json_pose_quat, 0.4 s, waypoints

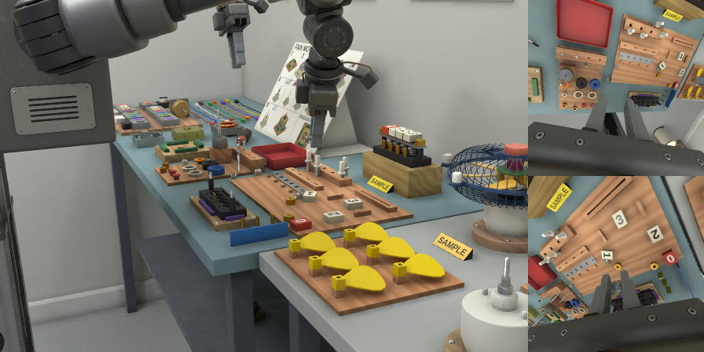R 505 -89 1003, 0 29 -96, -29 -92 -28, 16. L 452 256 1117, 0 -30 -95, 4 -95 30, 27. Base. Camera 69 -1175 1274, 28 92 -28, 95 -30 -3
{"right": {"position": [0.505, -0.089, 1.003], "rotation": [0.145, -0.979, 0.144, 0.020], "gripper": 0.016}, "left": {"position": [0.452, 0.256, 1.117], "rotation": [0.152, 0.988, 0.020, -0.002], "gripper": 0.027}, "base": [0.000, 0.000, 0.000]}

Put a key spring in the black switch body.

{"right": {"position": [0.485, -0.061, 1.022], "rotation": [0.228, -0.884, 0.396, 0.104], "gripper": 0.000}, "left": {"position": [0.457, 0.162, 1.163], "rotation": [0.311, 0.950, 0.003, -0.001]}}
